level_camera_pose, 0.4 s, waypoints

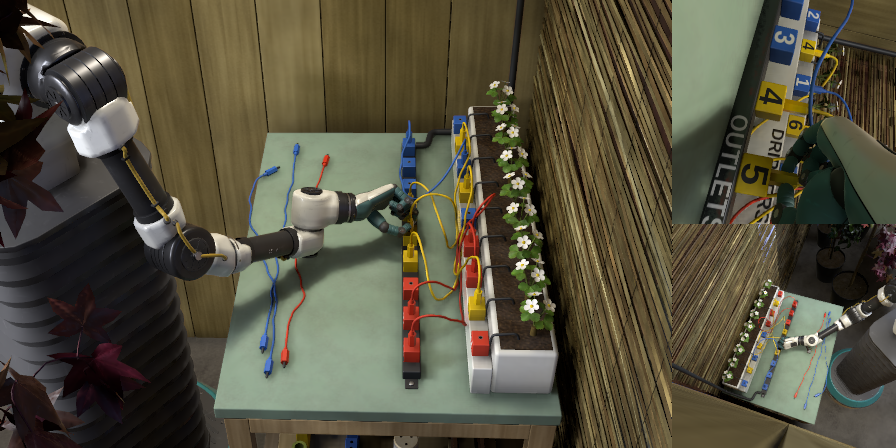R 119 1178 1363, 83 41 -39, 49 -20 85, 1, tips 14 35 105, 19 58 107, 7 44 67, -10 42 59, -21 40 54. Base. Camera 1242, -2 65 76, 100 4 0
R530795591583541461549480585001t500500500i500500500m500500500r500500500l500500500 B500500500

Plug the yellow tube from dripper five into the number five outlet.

R525790594583541461549481585014t503490502i498510500m500500507r500498506l500500503
